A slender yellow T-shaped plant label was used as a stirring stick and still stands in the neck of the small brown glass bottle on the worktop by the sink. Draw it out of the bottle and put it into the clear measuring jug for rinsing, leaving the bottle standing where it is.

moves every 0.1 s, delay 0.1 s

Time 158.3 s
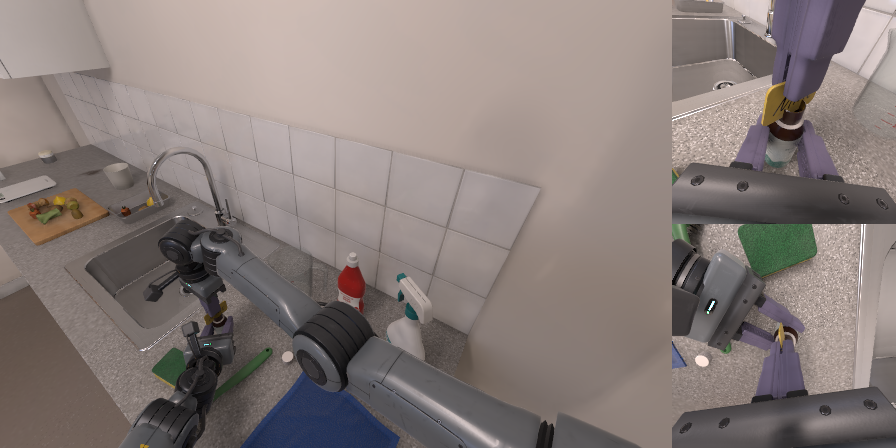C537 R428648359500600500417500556001e501599309 L428664363485535593599500516034e434600233

hold
hold
hold
hold
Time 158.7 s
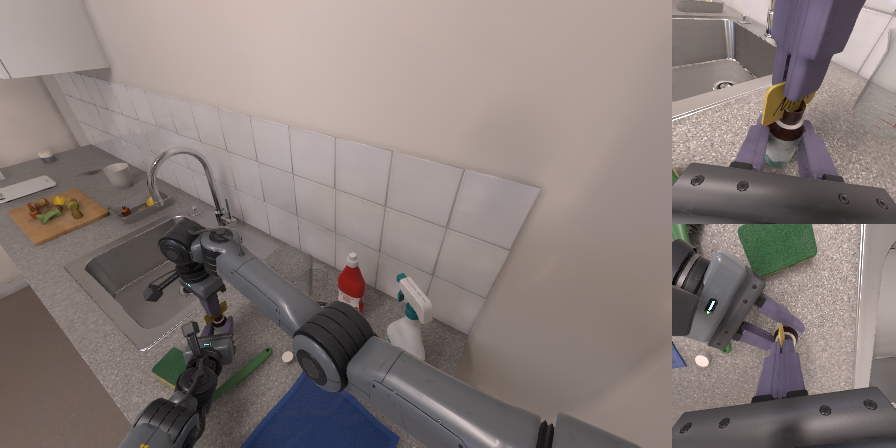C537 R428648359500600500417500556001e501599309 L428664363485535593599500516034e434600233

hold
hold
hold
hold
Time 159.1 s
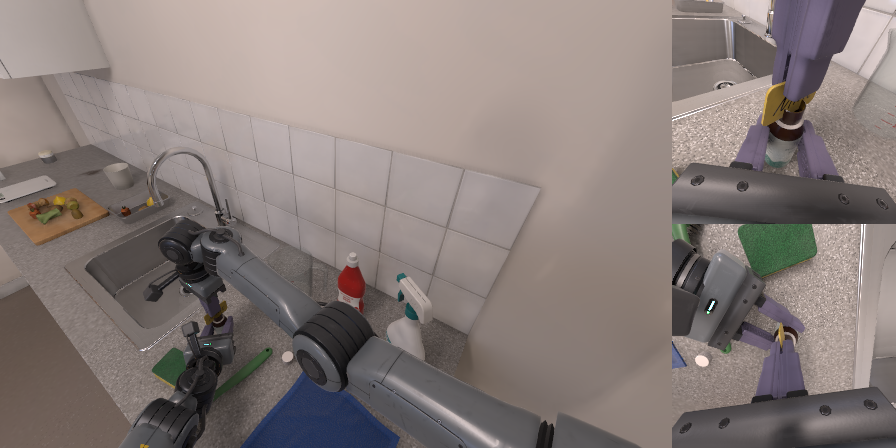C537 R428648359500600500417500556001e501599309 L428664363485535593599500516034e434600233

hold
hold
hold
hold
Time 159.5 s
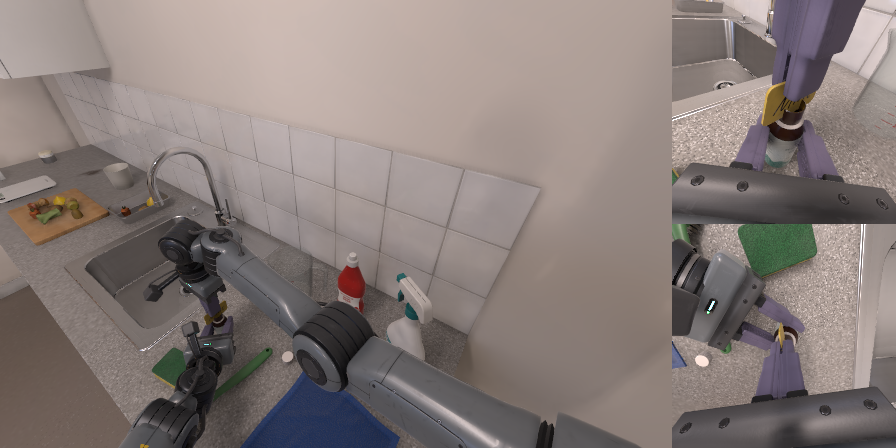C537 R428648359500600500417500556001e501599309 L428664363485535593599500516034e434600233

hold
hold
hold
hold
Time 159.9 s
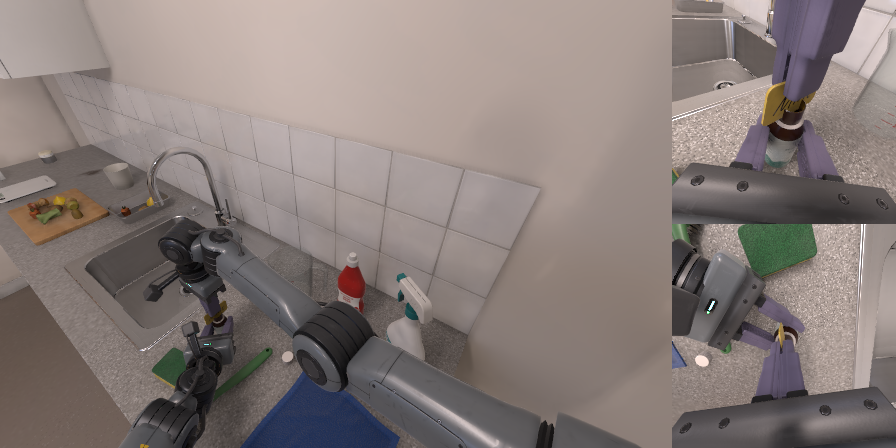C537 R428648359500600500417500556001e501599309 L428664363485535593599500516034e434600233

hold
hold
hold
hold
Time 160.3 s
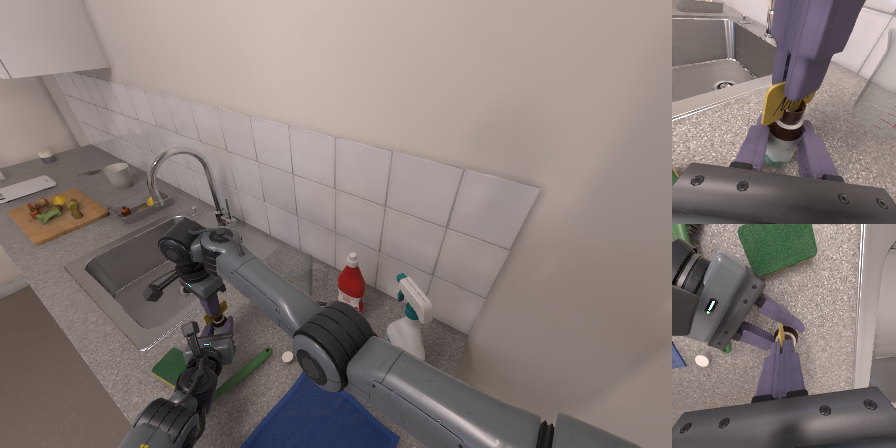C537 R428648359500600500417500556001e501599309 L428664363485535593599500516034e434600233

hold
hold
hold
hold
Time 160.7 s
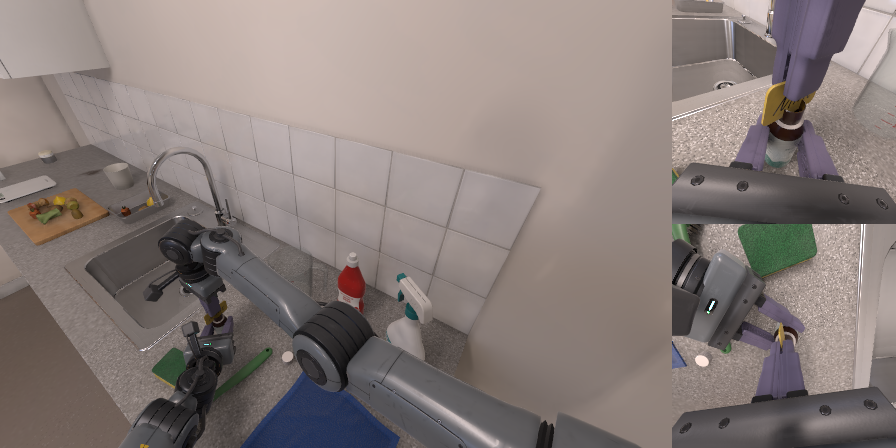C537 R428648359500600500417500556001e501599309 L428664363485535593599500516034e434600233

hold
hold
hold
hold
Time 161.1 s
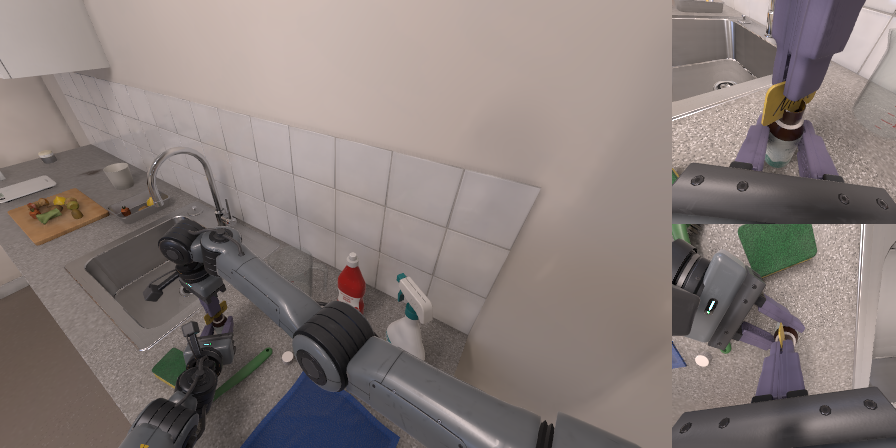C537 R428648359500600500417500556001e501599309 L428664363485535593599500516034e434600233

hold
R499486500
hold
hold
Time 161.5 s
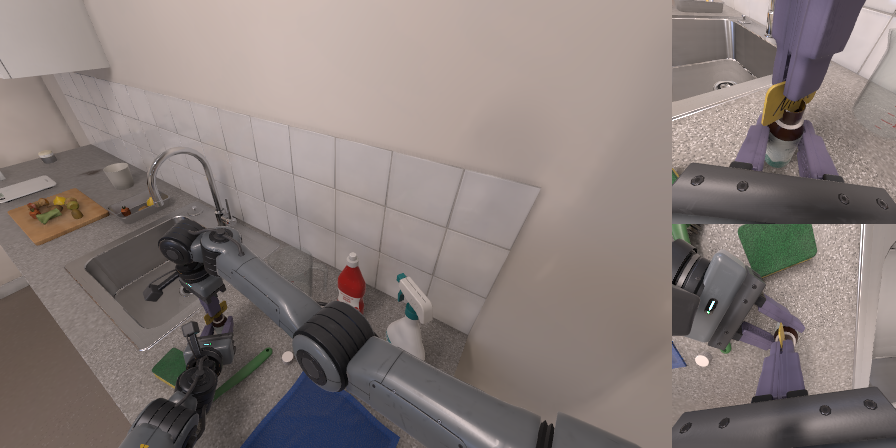C537 R428648359500600500417500556001e501599309 L428664363485535593599500516034e434601233

R499486501
hold
hold
hold
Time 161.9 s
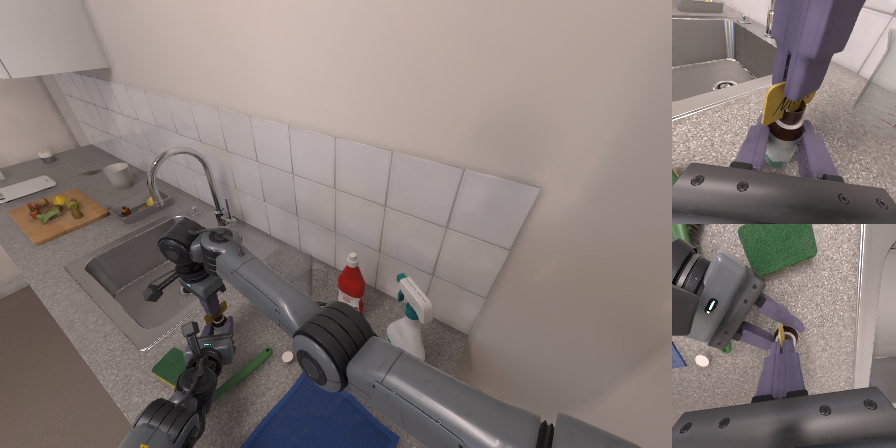C537 R428648359500600500417500556001e501599309 L428664363485535593599500516034e434601233

hold
hold
hold
hold
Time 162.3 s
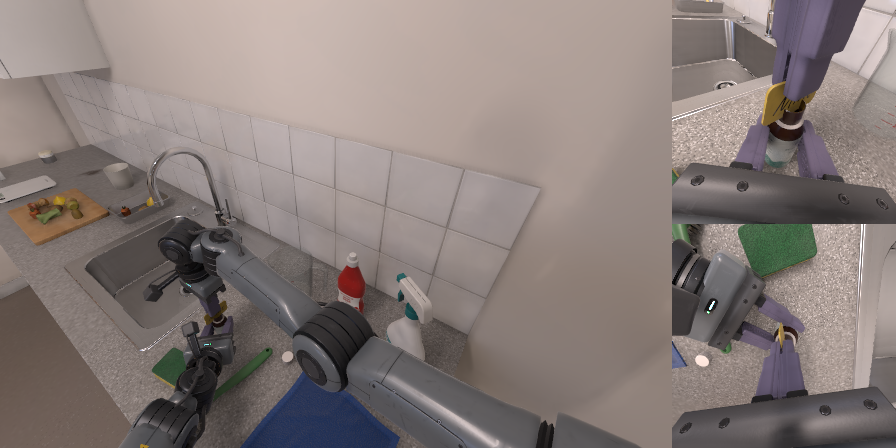C537 R428648359500600500417500556001e501599309 L428664363485535593599500516034e434601233

hold
hold
hold
hold
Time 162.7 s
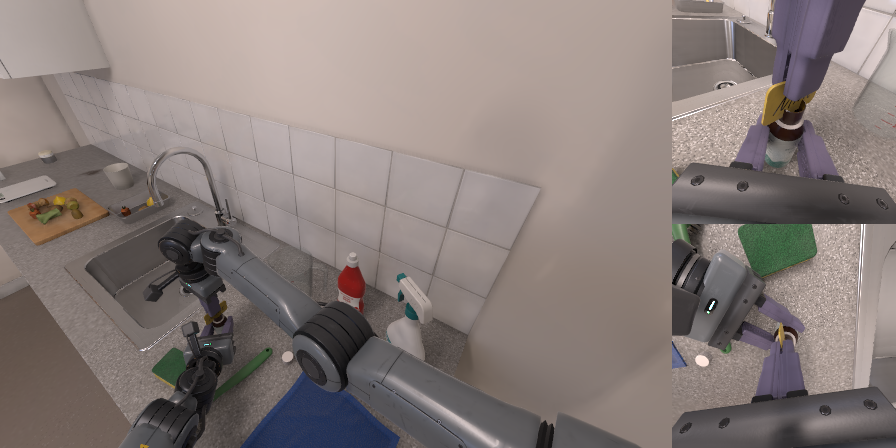C537 R428648359500600500417500556001e501599309 L428664363485535593599500516034e434600233

hold
hold
hold
hold
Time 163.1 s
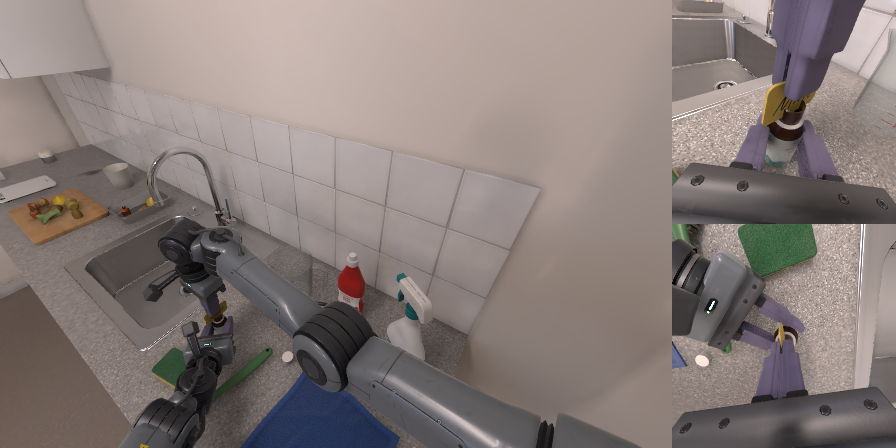C537 R428648359500600500417500556001e501599309 L428664363485535593599500516034e434600233

hold
hold
hold
hold
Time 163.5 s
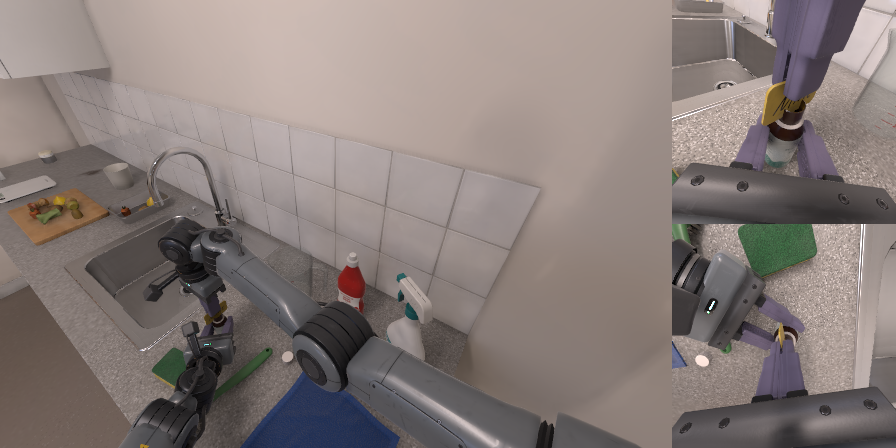C537 R428648359500600500417500556001e501599309 L428664363485535593599500516034e434600233

hold
hold
hold
hold
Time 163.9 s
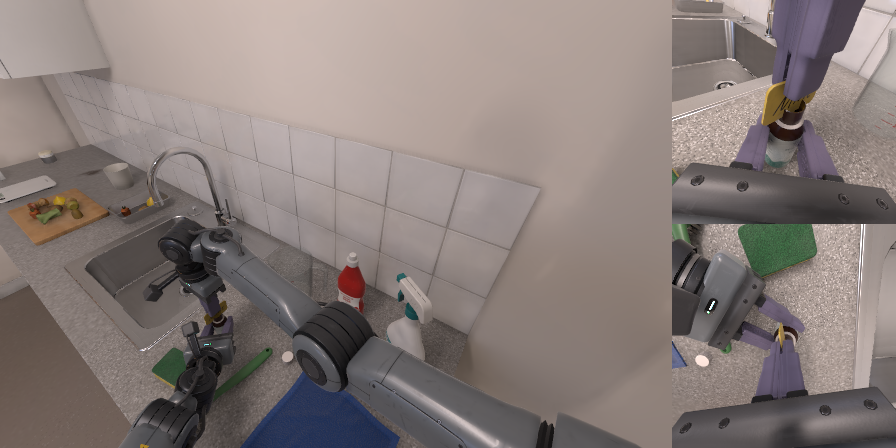C537 R428648359500600500417500556001e501599309 L428664363485535593599500516034e434600233

hold
hold
hold
hold
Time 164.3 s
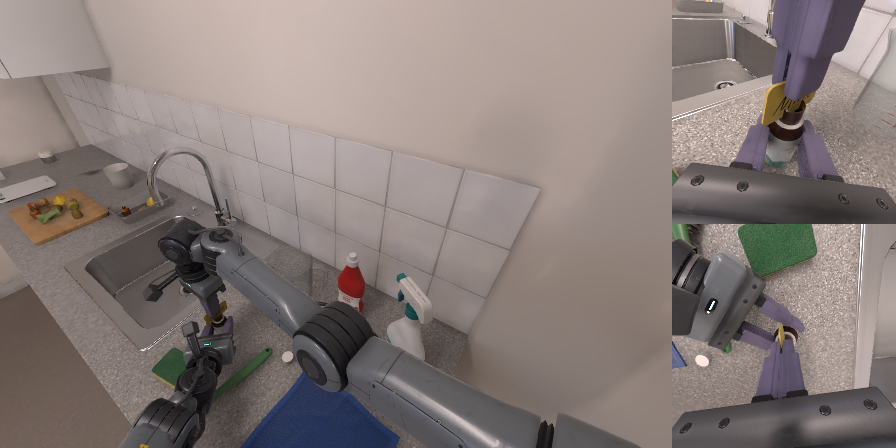C537 R428648359500600500417500556001e501599309 L428664363485535593599500516034e434600233

hold
hold
hold
hold
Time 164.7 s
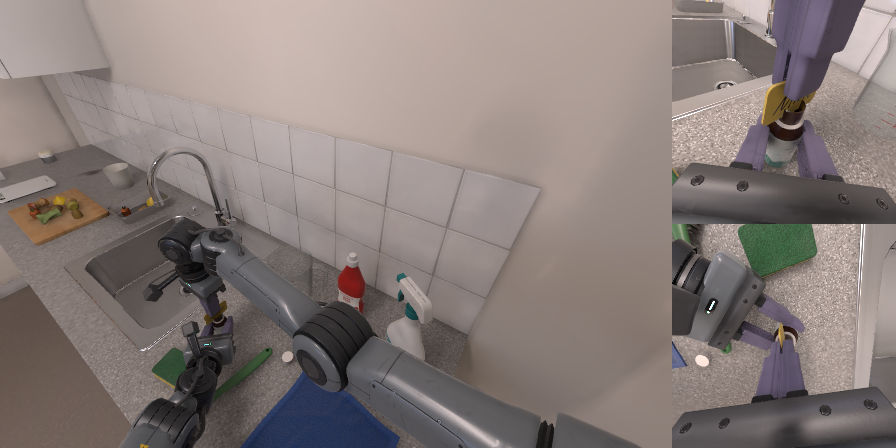C537 R428648359500600500417500556001e501599309 L428664363485535593599500516034e434600233

hold
hold
hold
hold
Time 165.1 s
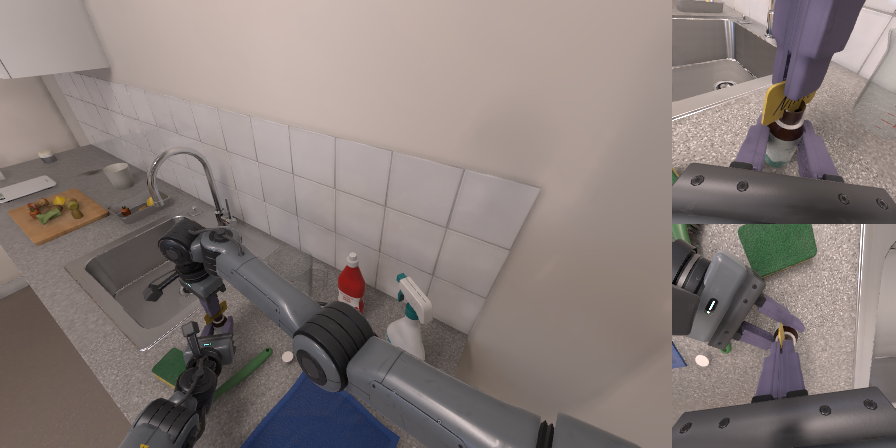C537 R428648359500600500417500556001e501599309 L428664363485535593599500516034e434600233

hold
hold
hold
hold
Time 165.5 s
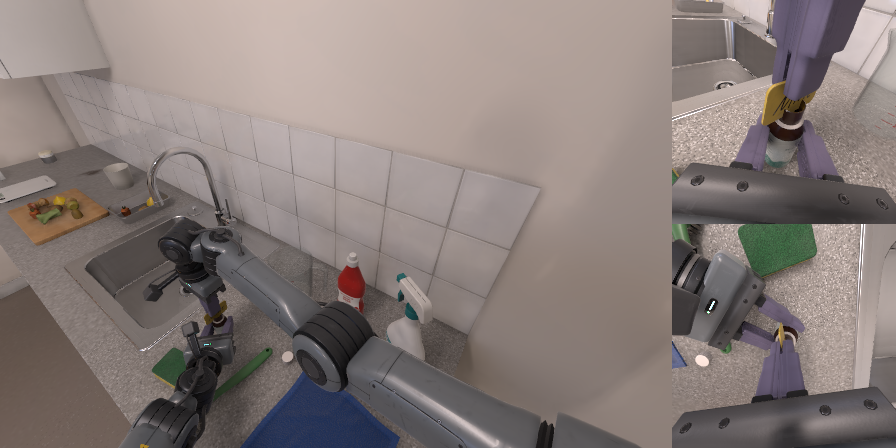C537 R428648359500600500417500556001e501599309 L428664363485535593599500516034e434600233

hold
hold
hold
hold
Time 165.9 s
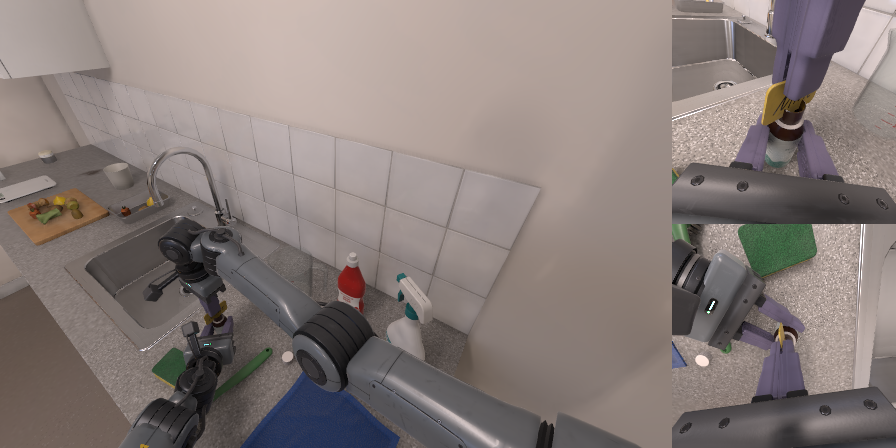C537 R428648359500600500417500556001e501599309 L428664363485535593599500516034e434600233

hold
hold
hold
hold
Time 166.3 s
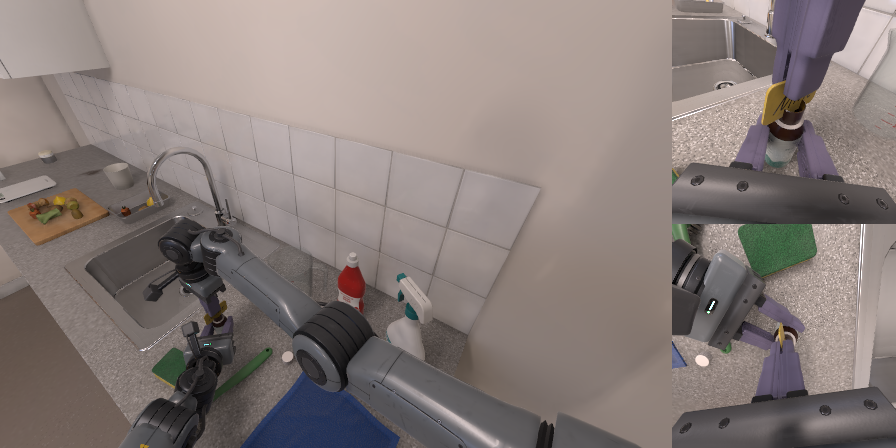C537 R428648359500600500417500556001e501599309 L428664363485535593599500516034e434601233

hold
hold
hold
R499486501
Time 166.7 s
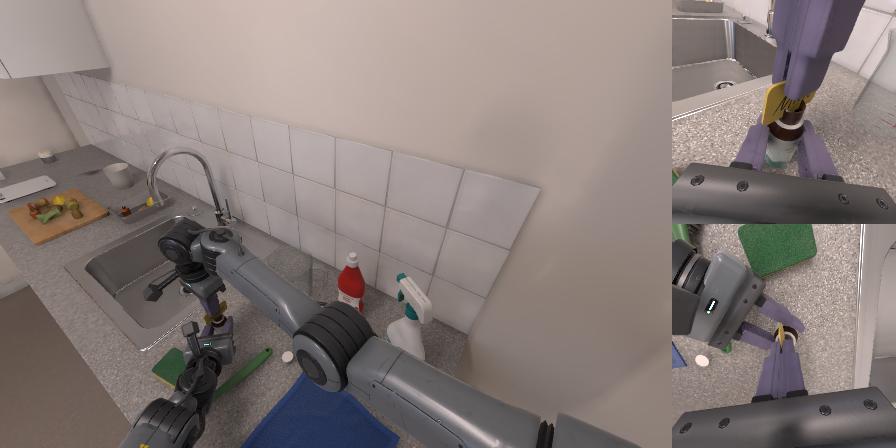C537 R428648359500600500417500556001e501599309 L428664363485535593599500516034e434601233

hold
hold
hold
hold
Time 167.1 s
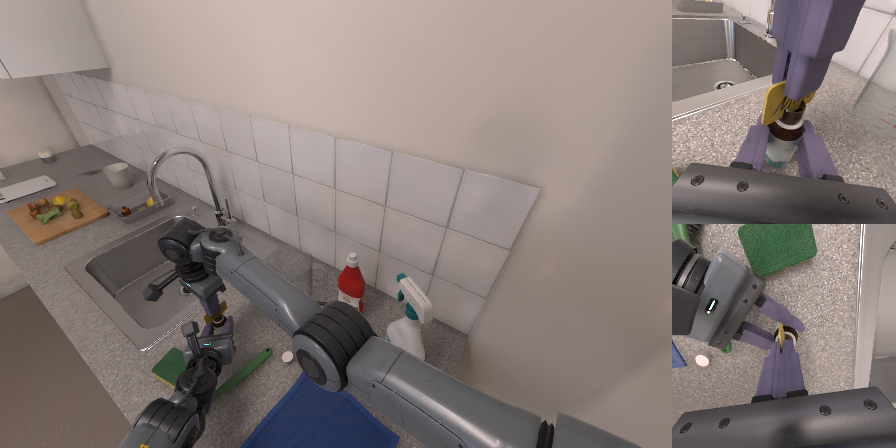C537 R428648359500600500417500556001e501599309 L428664363485535593599500516034e434600233

hold
hold
hold
hold
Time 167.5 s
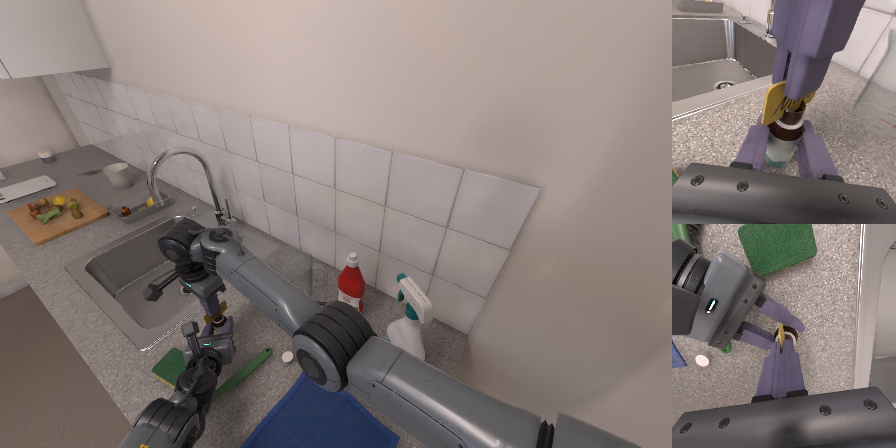C537 R428648359500600500417500556001e501599309 L428664363485535593599500516034e434600233

hold
hold
hold
hold
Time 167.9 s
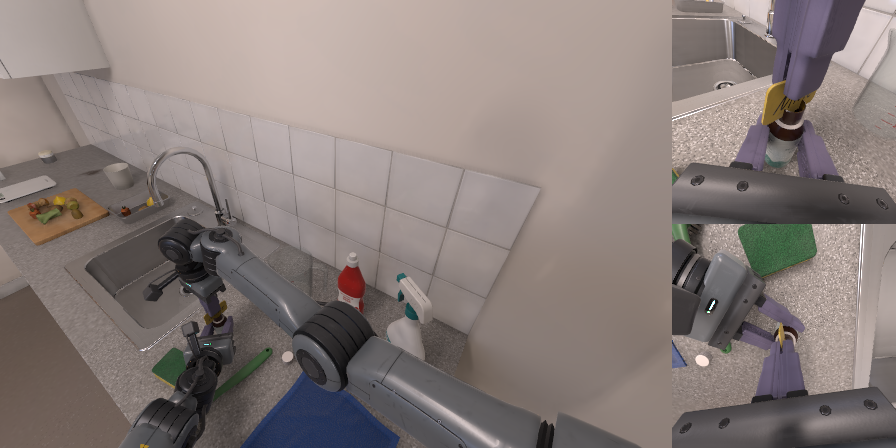C537 R428648359500600500417500556001e501599309 L428664363485535593599500516034e434600233

hold
hold
hold
hold
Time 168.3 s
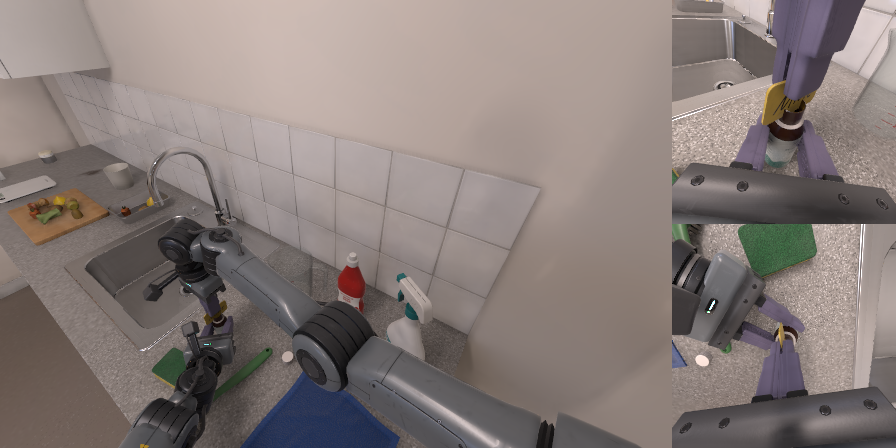C537 R428648359500600500417500556001e501599309 L428664363485535593599500516034e434600233

hold
hold
hold
hold
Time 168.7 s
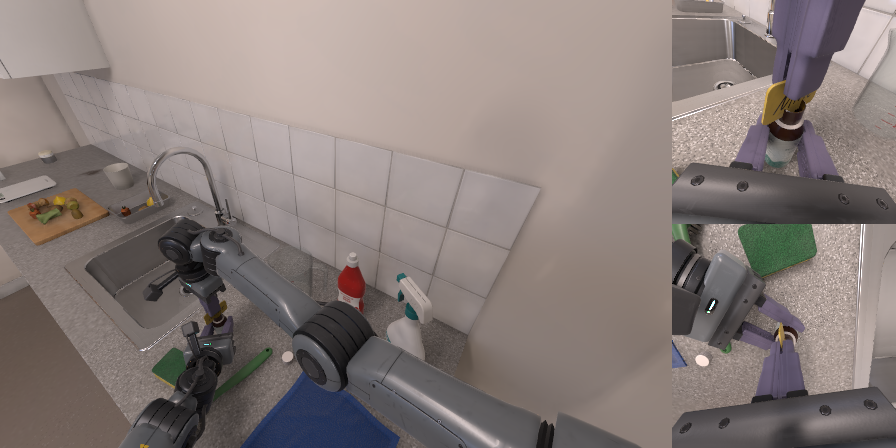C537 R428648359500600500417500556001e501599309 L428664363485535593599500516034e434600233

hold
hold
hold
hold
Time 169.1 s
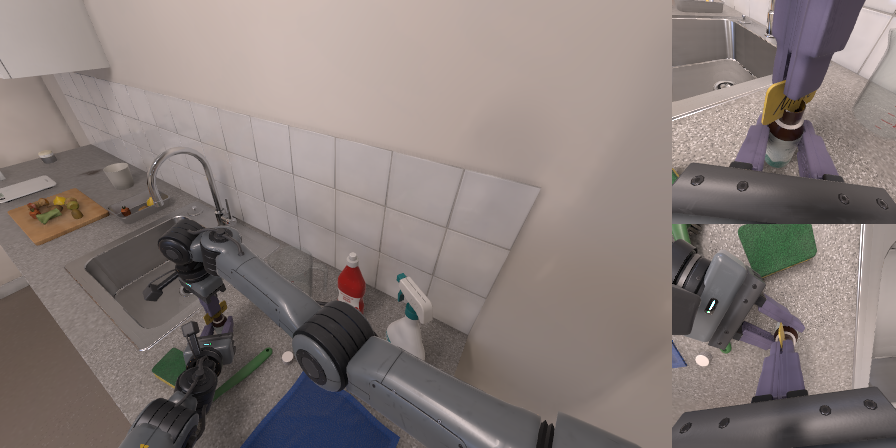C537 R428648359500600500417500556001e501599309 L428664363485535593599500516034e434600233

hold
hold
hold
hold
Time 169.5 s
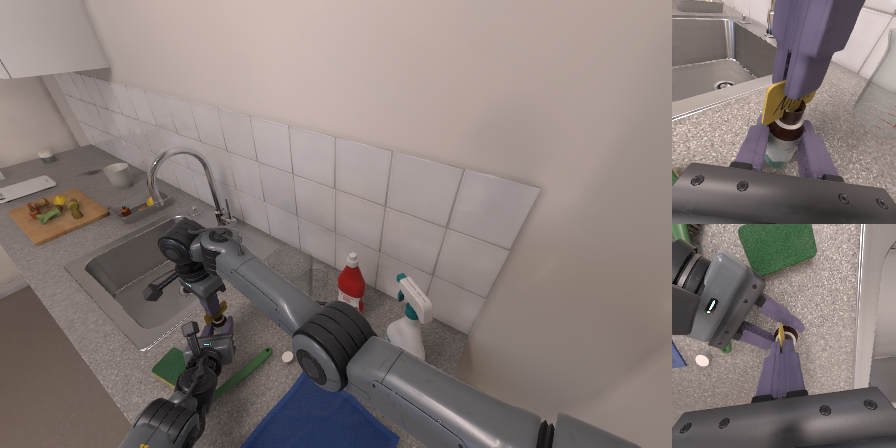C537 R428648359500600500417500556001e501599309 L428664363485535593599500516034e434600233

hold
hold
hold
hold
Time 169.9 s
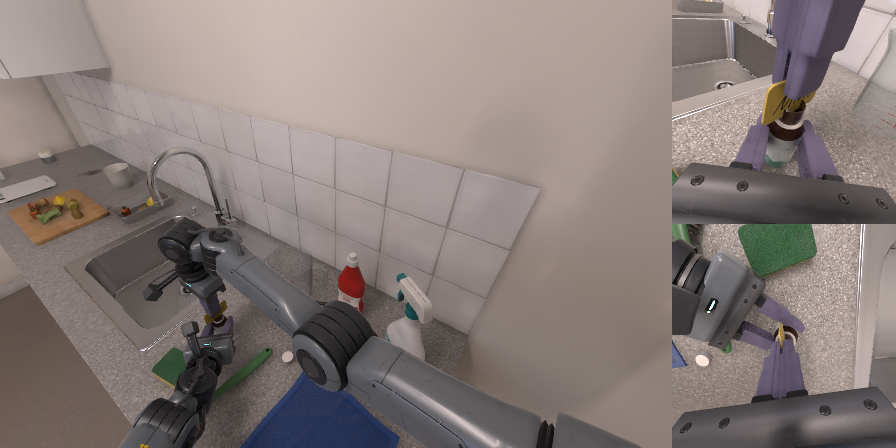C537 R428648359500600500417500556001e501599309 L428664363485535593599500516034e434601233

hold
hold
hold
hold
